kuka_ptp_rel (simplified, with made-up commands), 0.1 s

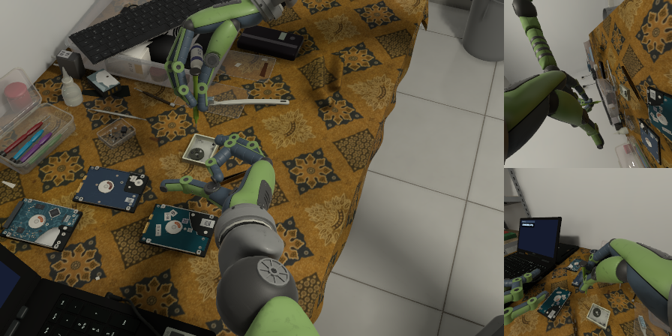R joints 21 60 50 71 -25 22 1, 823 -22 886, 0 65 -76, 94 27 23, 1, tips 15 34 146, 23 49 143, 7 50 144. L joints 47 67 71 100 -20 12 -142, 775 85 883, 89 -35 -30, 35 93 -6, 54, tips 16 7 144, 15 -90 144, 6 -34 82. Torso joints 312. Camera 530 489 1453, 24 -58 -78, -92 -38 0

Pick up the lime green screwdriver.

R: PTP_REL {A1 0.27, A2 0.58, A3 0.54, A4 -1.19, A5 -1.24, A6 0.02, A7 -2.79}
R: GRIP(0.0)
L: PTP_REL {A1 -4.83, A2 -3.67, A3 -6.36, A4 -1.24, A5 2.75, A6 -2.53, A7 4.61}
L: GRIP(54.6)
